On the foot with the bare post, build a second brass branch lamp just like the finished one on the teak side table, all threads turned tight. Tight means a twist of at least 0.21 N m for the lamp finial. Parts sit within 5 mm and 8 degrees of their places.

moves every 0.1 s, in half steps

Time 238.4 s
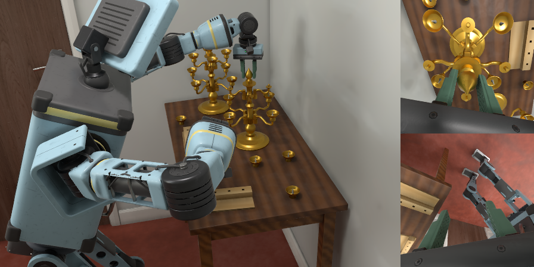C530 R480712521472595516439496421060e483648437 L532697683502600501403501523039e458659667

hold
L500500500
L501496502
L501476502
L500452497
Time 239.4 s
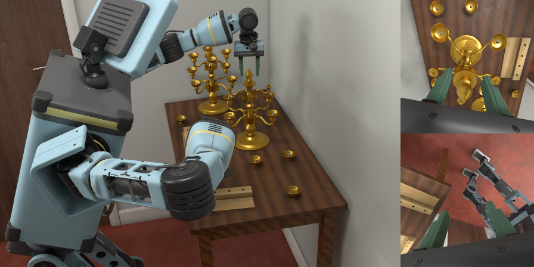C530 R480712521472595516439496421060e483648437 L532692671501600501400501508055e458656667

L501592423500468500500e492548515
L501598426497466500500
L502600428497468500500
L503602432500468500500
L503602435500468500500
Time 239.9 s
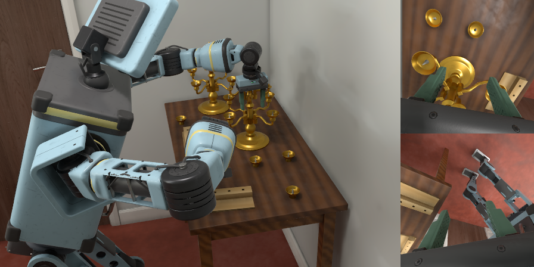C530 R480712521473595516439496421060e483648437 L533718652501600501402501478068e457670668

L501604439499468498500
L501606442497468500500e507546484
L501604448498470501500e511542478
L501602455500470500500e511546475
L502586467500474500500e508542478
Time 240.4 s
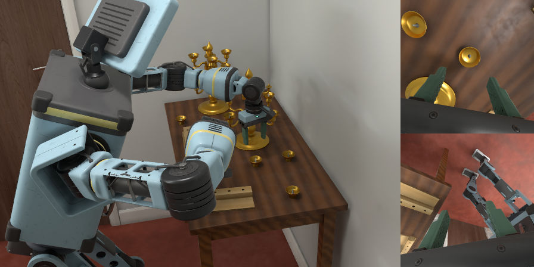C530 R480712521473595516439496421060e483648437 L533746638501600500413501451068e460683662

L500564482500482500500e504530483
L501536492500490500500
hold
hold
hold
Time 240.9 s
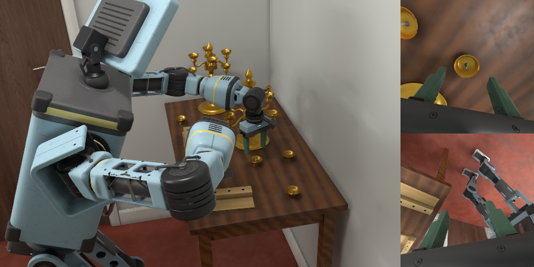C530 R480712521473595516439496421060e483648437 L533753636501600500416500446068e460687660

L500520500500500497500
L500540500
L498554501
L501552502
L500542500
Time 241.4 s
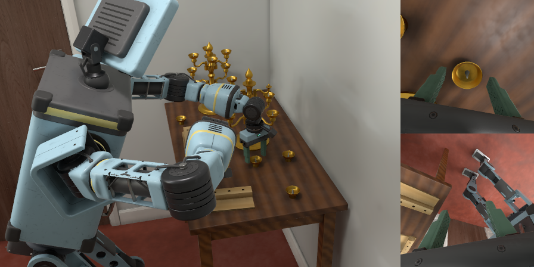C530 R480712521473595516439496421060e483648437 L534764636502600500416501446068e460692658

L500526500
L500512500
L500504500
hold
L500500500500500500460
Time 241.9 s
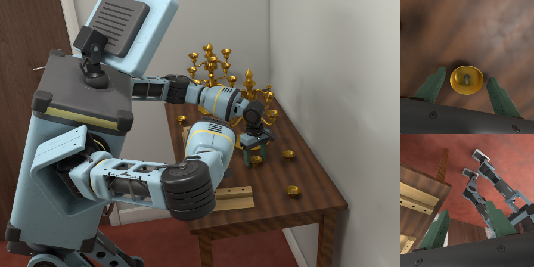C530 R480712521473595516439496421060e483648437 L534766636502600500416501446068e460694657

L500500500500500500460
L500500500500500500460
L500500500500500500460
L500500500500500500490
L500500500500500500490
L500500500500500500490
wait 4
L498474501500506500500
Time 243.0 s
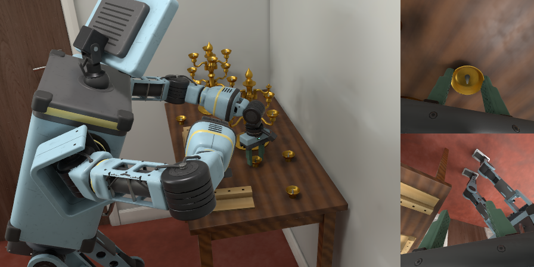C530 R480712521473595516439496421060e483648437 L534766636502600500416501446045e460694657

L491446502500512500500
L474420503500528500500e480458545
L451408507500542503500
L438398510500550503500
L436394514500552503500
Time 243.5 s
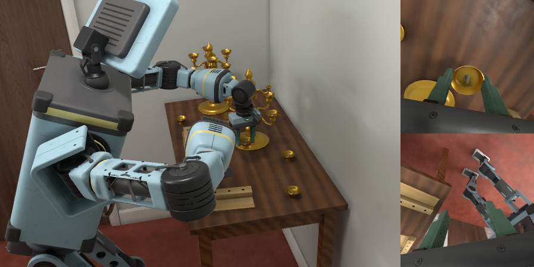C530 R480712521472595516439496421060e483648437 L523743638502600500403502477045e453684669

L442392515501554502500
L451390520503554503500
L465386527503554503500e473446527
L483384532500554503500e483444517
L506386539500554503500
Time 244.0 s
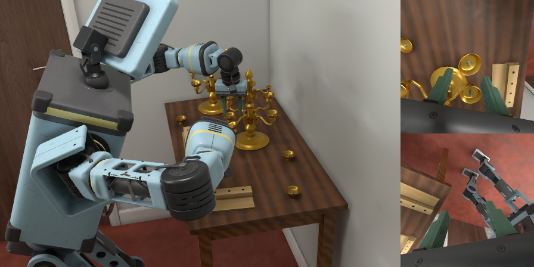C530 R480711521473595516439496421060e483648437 L513713645501600502403501526043e445670678

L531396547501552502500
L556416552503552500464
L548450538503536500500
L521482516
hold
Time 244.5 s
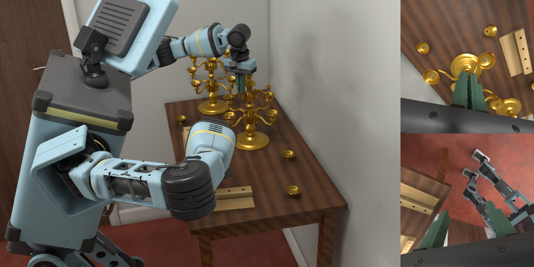C530 R480712521472595516439496421060e483648437 L522698654501600503416499554000e450663674

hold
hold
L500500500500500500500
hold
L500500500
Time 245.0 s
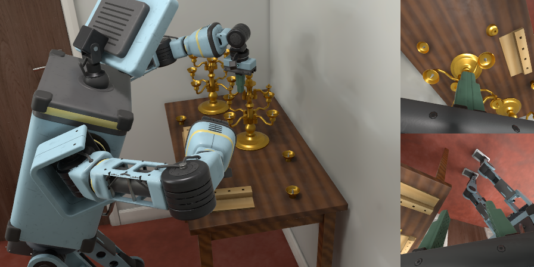C530 R480712521473595516439496421060e483648437 L522698654501600503416499554000e450663674

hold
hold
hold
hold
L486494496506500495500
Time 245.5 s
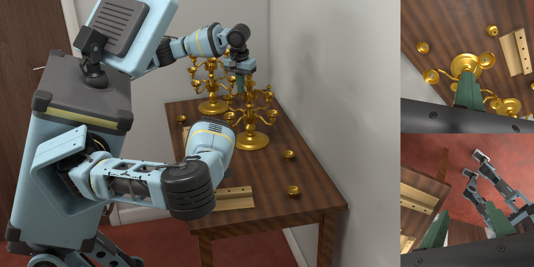C530 R480712521473595516439496421060e483648437 L522698654502600504416499554000e450663674

L470494489513498487500
L453518481520496481500
L443552475523496478540
L439574473526498475540
L440580475528498474540
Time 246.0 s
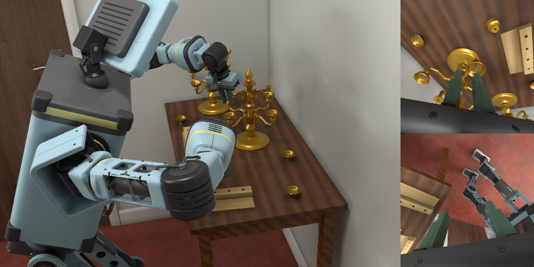C530 R480712521472595516439496421060e483648437 L508709648521595524415506552025e438667682

L440584475528496474500
L441586473528496474500
L444588476529498473500
L447588479529496473500e504548492
L451590481529496473500e514556483
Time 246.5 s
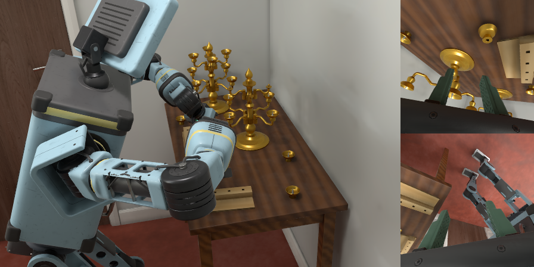C530 R480712521473595516439496421060e483648437 L494730643540579546415513551043e434678684

L453592484529496473500e518568475
L461592491528498474500e516574469
L467590498529498476500e516574466
L484570508523498481500e511554473
L500548516517498486500
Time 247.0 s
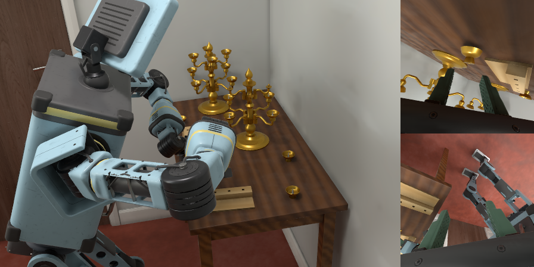C530 R480712521473595516439496421060e483648437 L485754642554553565418520553043e437696676

L506526516509498492500
L502510506503500497500
hold
hold
hold
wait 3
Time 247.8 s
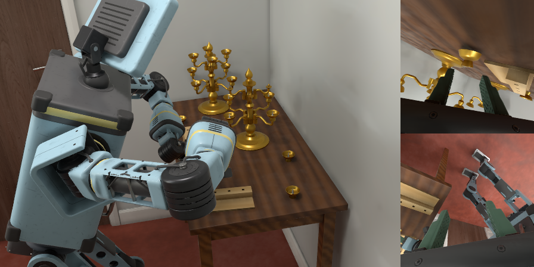C530 R480712521473595516439496421060e483648437 L486757643555550566418520553043e438698675

L512510514
L524520529
L531526537
L528526537500500500500
L521520529
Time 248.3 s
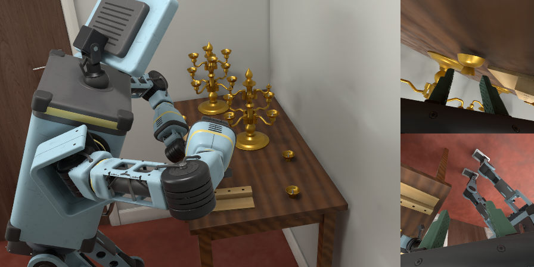C530 R480712521473595516439496421060e483648437 L492762650555550567418520553043e436697676

L514514517
L506506508
hold
hold
L500500500500500500460
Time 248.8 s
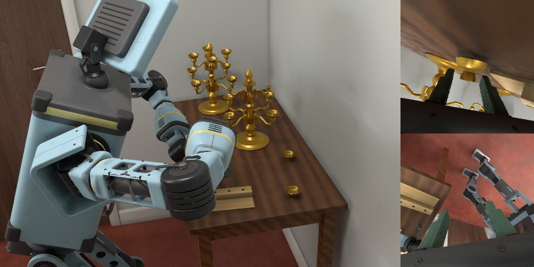C530 R480712521473595516439496421060e483648437 L494763652555550566418520553043e436697676

L500500500500500500460
L500500500500500500464
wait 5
L499502498
hold
hold
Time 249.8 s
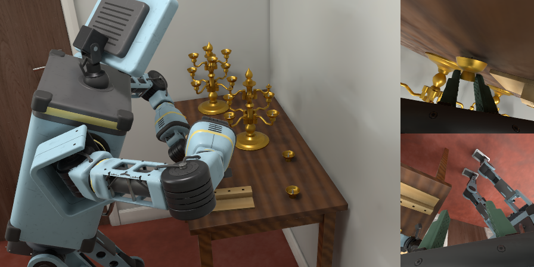C530 R480712521473595516439496421060e483648437 L494763652555550567418521553024e436697676

L499486498495496504500
L499472498489492506500
L499470496476482509500
L498480491463472515500
L502488483456468516500e504474507
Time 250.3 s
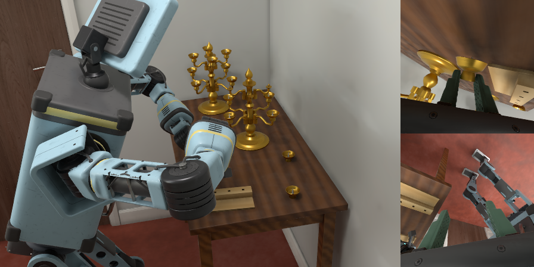C530 R480712521473595516439496421060e483648437 L493758651540568562409521535024e435693679

L505492478452466514500
L507496474451466512500
L510500471451466510500
L511504470450466505500
L513506469447466502500
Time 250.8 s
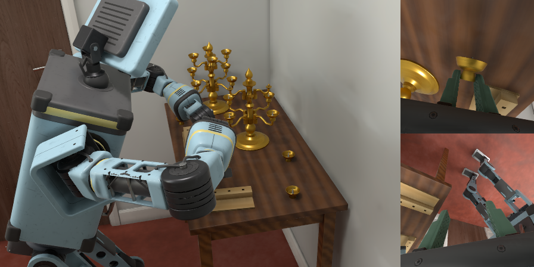C530 R480712521472595516439496421060e483648437 L495758643517593532402519496024e435690680

L514506467446466498500
L516508466446466495500
L517510468448466491500
L518510469449464488500
L517510470450464484500e465502514
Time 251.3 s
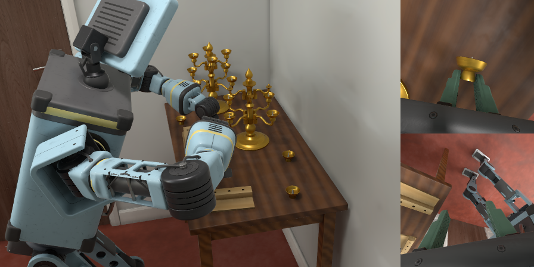C530 R480712521473595516439496421060e483648437 L500760634519598490411513456024e428691683

L518512472452466483500
L518514475454466479500
L519514476454466476500
L517516480456466472500
L514516486460468471500
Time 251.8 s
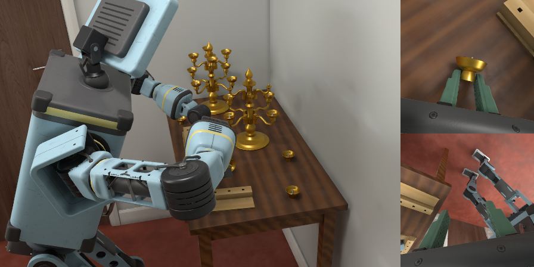C530 R480712521473595516439496421060e483648437 L505763628543582463429504429024e418693685

L509514492468474474500
L506512495478480479500
L503508497487490487500
hold
hold
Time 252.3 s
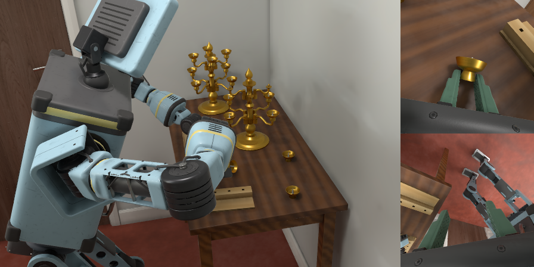C530 R480712521473595516439496421060e483648437 L507765627560567456441500419024e412696685

hold
L499508498499498498500
L499518498497496497500
L500518500497496497500
L501512502
hold
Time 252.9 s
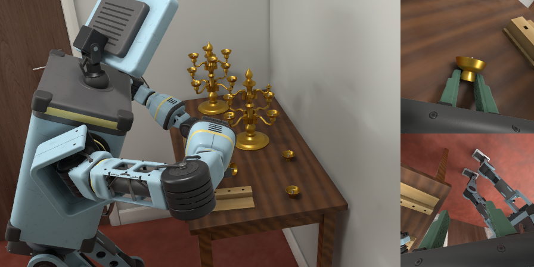C530 R480712521473595516439496421060e483648437 L507768627562565456443499418024e412699684

L499502498
hold
hold
L500502500498502501536
hold
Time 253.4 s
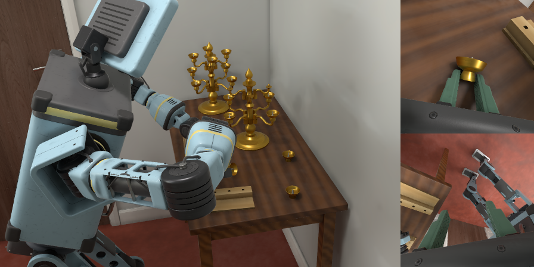C530 R480712521473595516439496421060e483648437 L506768627561565455442499418031e412699684

hold
hold
L501502502
hold
L492494506
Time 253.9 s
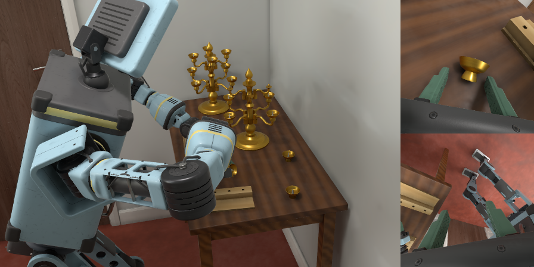C530 R480712521473595516439496421060e483648437 L506768627561565455442499418059e412698685

L479478515
L467462522503500503500
L462458526506500508500
L473458517513500518500
L493458504521500532500
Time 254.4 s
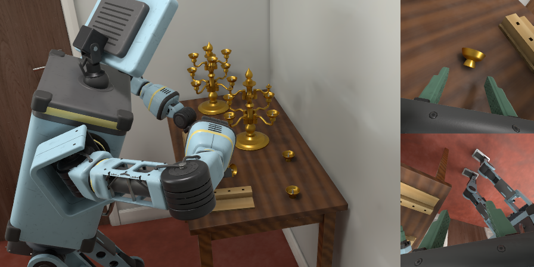C530 R480712521473595516439496421060e483648437 L499760632557572459442499418060e406689689

L514462491528502539508
L524468482529502544500
L532476479530502545500e608520467
L535480476531502544500
L536482475531502544500
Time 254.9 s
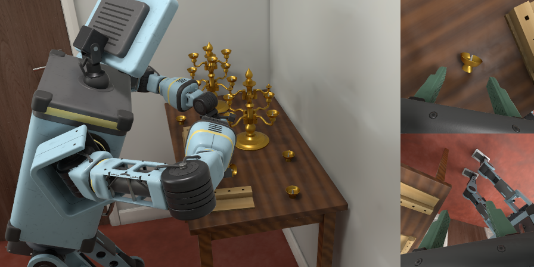C530 R480712521473595516439496421060e483648437 L505752629524595482442499419068e428692682

L537486472531502544500
L535494473530502543500
L534504475530502543500
L526514481528500537500
L511520491523500528500
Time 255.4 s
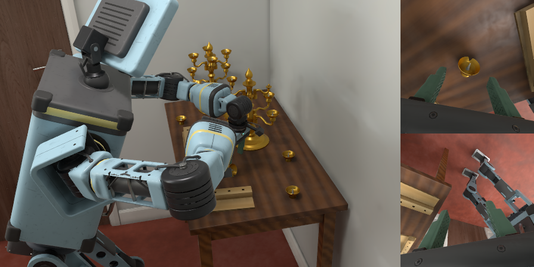C530 R480712521473595516439496421060e483648437 L513752623487599509441500419068e457693661

L500518500514502517500
L498508501506502508500
L500502500
hold
hold
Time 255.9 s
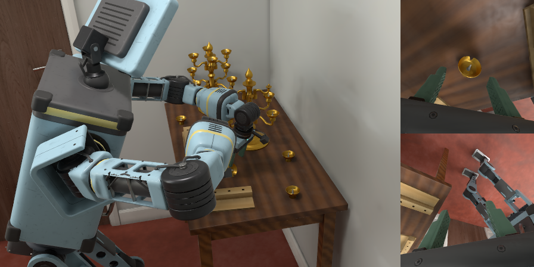C530 R480712521473595516439496421060e483648437 L513754623479597516440500420068e460694656

L493520498500508500500
L486540499501516502500
L484554503501514502500
L487552506
L489542506500502500500
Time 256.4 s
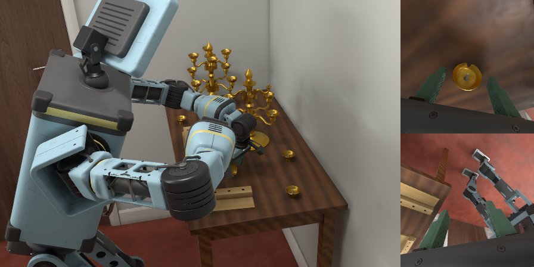C530 R480712521473595516439496421060e483648437 L511764623480596518434500425068e459698656

L494528505
L497514503
L498504501
hold
L500500500500500500460
L500500500500500500460
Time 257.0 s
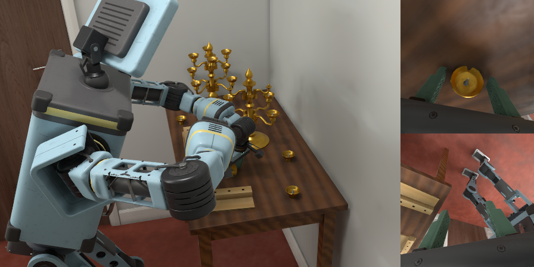C530 R480712521473595516439496421060e483648437 L510768624480596518433501425060e458700656

L500500500500500500460
L500500500500500500460
L500500500500500500490
L500500500500500500490
L500500500500500500490
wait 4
L503472500496500495500e497482515
L504440502492500491500e488468533
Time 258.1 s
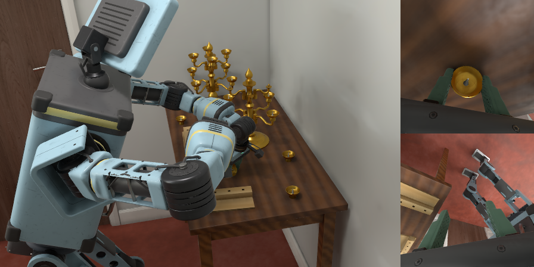C530 R480712521472595516439496421060e483648437 L510766624481597517433501425045e457699657

L512408508483500480500e472458554
L516390513476500471500
L524376522471500465500
L526376525471502465500
L530376530471502465500
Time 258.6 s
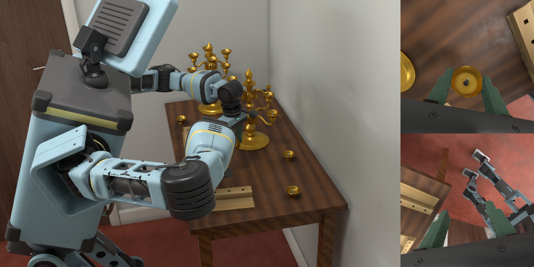C530 R480712521472595516439496421060e483648437 L514737628508600496433502426045e446687673

L532378536471500465500
L535378542469500463500e448462541
L538382549469500463500e453464534
L542388556471502465500
L548398567471502465500
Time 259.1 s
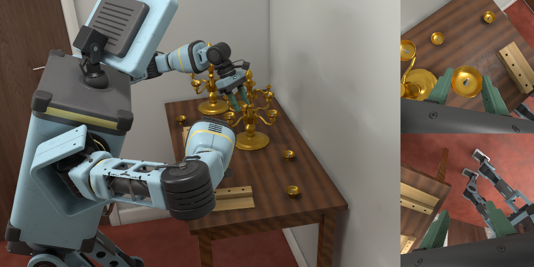C530 R480712521472595516439496421060e483648437 L524705639538587469433503426045e434678683

L552420582469500463500
L551450590471500465500
L539490575477500472500
L524518550483500480500
L510522525491498489500
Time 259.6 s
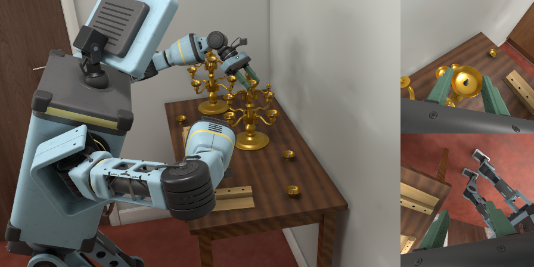C530 R480712521473595516439496421060e483648437 L535695658558564450433503426045e429681685

hold
hold
hold
L495506504
L491510508
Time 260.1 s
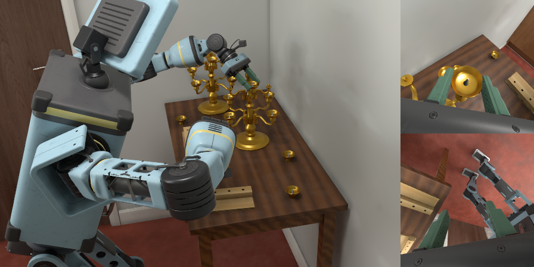C530 R480712521473595516439496421060e483648437 L535696660560562450434503425045e428682685

L489512506
L491510505
L495512504
L498512504
L500510500
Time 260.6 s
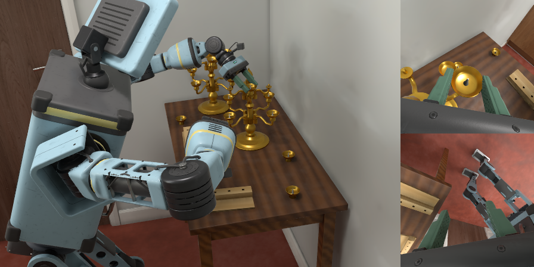C530 R480712521473595516439496421060e483648437 L533699661560562450434503425045e425683686

L500506500
hold
L500502500
hold
hold
L500506500
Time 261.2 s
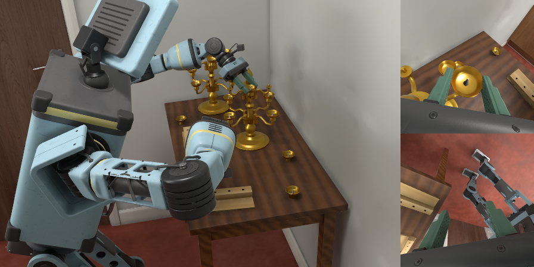C530 R480712521473595516439496421060e483648437 L534700661560562450434503425045e425683686

L500512500
L500510500
L500504500
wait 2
L500502500500500500514
hold
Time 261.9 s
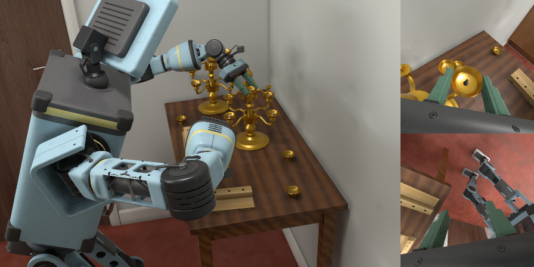C530 R480712521473595516439496421060e483648437 L534702661560562450434503425051e425684686

hold
hold
L492490506
L477474519
L465456529500496500500
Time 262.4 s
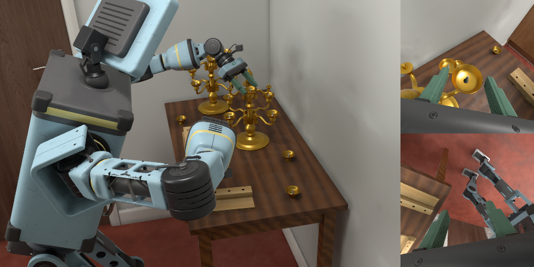C530 R480712521472595516439496421060e483648437 L531700663560562450434503425059e423682687

L462442532501490502500e460464518
L482428515504478505500
L516416484505464509500
L547426453505454512509
L569454432505450512500
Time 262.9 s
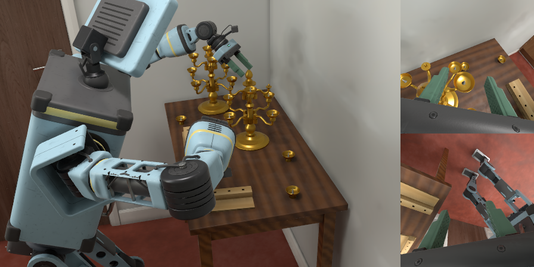C530 R480712521473595516439496421060e483648437 L531681663567567468454503411059e423674688

L577494423502450512500
L574532426502450512500
L564564434502450512500
L553588445499450511500
L544604459498450510500
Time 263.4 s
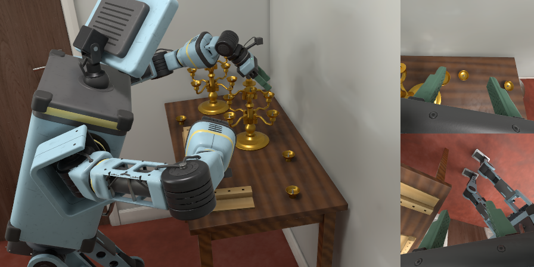C530 R480712521473595516439496421060e483648437 L549691644566575499498501400068e447677676

L534612469497450513500e553536448
L525618477496454511500e546536449
L519620482496458508500e537542451
L515624487498468507500e525548455
L514624491498484504500e513550466
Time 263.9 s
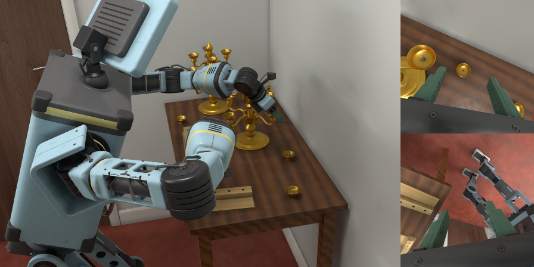C530 R480712521473595516439496421060e483648437 L556723638555581521537499407068e458688662

L513620497e502548475
L511620501e498548476
L511604504e500540474
L511582507e501530476
L511550507e502516483
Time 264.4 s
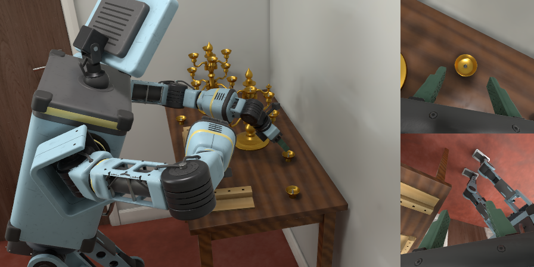C530 R480712521473595516439496421060e483648437 L560751638554581522539499408068e459699655

L505522503
hold
hold
hold
hold
L511516504
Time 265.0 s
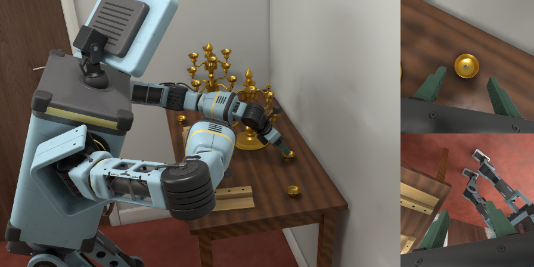C530 R480712521473595516439496421060e483648437 L561754639554581522538499408068e459700654

L522532511
L529544513
L529544513
L520534509
L514520507
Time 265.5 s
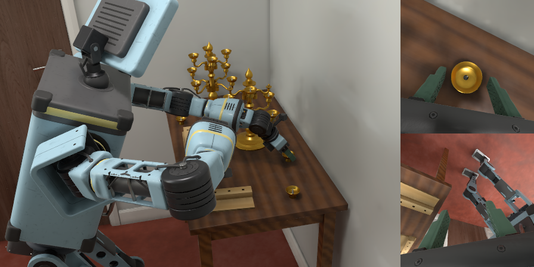C530 R480712521473595516439496421060e483648437 L567764641554581521538499408068e463702645

L507508505502500499500
hold
L500502500
L500502500500500500460
L499500498500500500460
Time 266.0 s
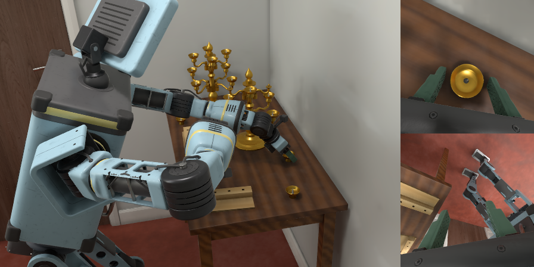C530 R480712521473595516439496421060e483648437 L568765642554581522538499408068e464703643

L500498500500500500460
L500500500500500500460
L500500500500500500490
L500500500500500500490
L500500500500500500490
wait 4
L502472499
